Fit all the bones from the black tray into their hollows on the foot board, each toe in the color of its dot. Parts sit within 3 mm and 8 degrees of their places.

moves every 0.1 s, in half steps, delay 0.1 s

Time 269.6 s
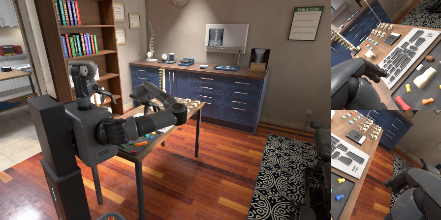C523 R476645561500600500570501572096t517487622i529606624m506607625r482607621e515601474 L387646619500600499430499429096t517513622i529394623m506393625r482393621e325657555

hold
R500496500 L500496500
R500486500e500486500 L500486500e500486500
R500472500e500472500 L500472500e501472498
R501460498e500460500 L500462500e499460497
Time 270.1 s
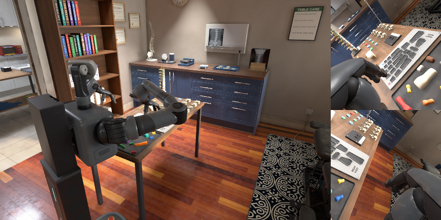C523 R476642562500600500570501572096t517487622i529606624m506607625r482607621e515598474 L387643620500600499430499429096t517513622i529394623m506393625r482393621e325654555

R499452497e500454500 L499452497e499456502
R500446500e500452500 L498446499e501452507
R500452500e500456500 L500452500e502456505
R500458500e500460500 L500458500e500460500
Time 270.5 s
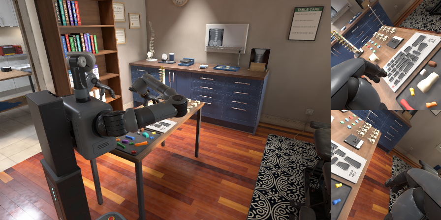C523 R476631561500600500570500572096t517487622i529606624m506607625r482607621e515588474 L387632619500600499430499429096t517513622i529394623m506393625r482393621e325644556

R500460500e500458500 L500458500e500458500
R500460500e500458500 L501458498e500458500
R501460498e500460500 L501460498e500460500
R501460498e500460500 L500460500e500460500
